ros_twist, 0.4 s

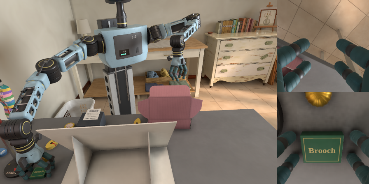R 442 -631 774, 0 0 -100, 46 89 0, 71, tips 18 -43 131, 19 44 131, -19 44 131, -19 -44 131. L 357 199 921, 11 0 -99, 0 100 0, 35, tips 18 25 131, 19 -26 131, -19 -25 131, -19 26 131. Base. Camera 1027 -490 1332, -76 45 -47, 53 84 -6

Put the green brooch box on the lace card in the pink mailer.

right_twist: {linear: {x: 0.000, y: 0.000, z: 0.000}, angular: {x: 0.00, y: 0.00, z: 0.00}}
right_gripper: {position: 0.046}
right_thumb: {thumb_x: 0.000, thumb_y: 0.031, thumb_z: 0.000}
right_index: {index_x: 0.000, index_y: -0.031, index_z: 0.000}
right_middle: {middle_x: 0.000, middle_y: -0.030, middle_z: 0.000}
right_ring: {ring_x: 0.000, ring_y: 0.031, ring_z: 0.000}
left_twist: {linear: {x: 0.000, y: 0.000, z: 0.000}, angular: {x: 0.00, y: 0.00, z: 0.00}}
left_gripper: {position: 0.035}
left_thumb: {thumb_x: 0.000, thumb_y: 0.000, thumb_z: 0.000}
left_index: {index_x: 0.000, index_y: 0.000, index_z: 0.000}
left_middle: {middle_x: 0.000, middle_y: 0.000, middle_z: 0.000}
left_ring: {ring_x: 0.000, ring_y: 0.000, ring_z: 0.000}
cmd_vel: {linear: {x: 0.000, y: 0.000}, angular: {z: 0.000}}
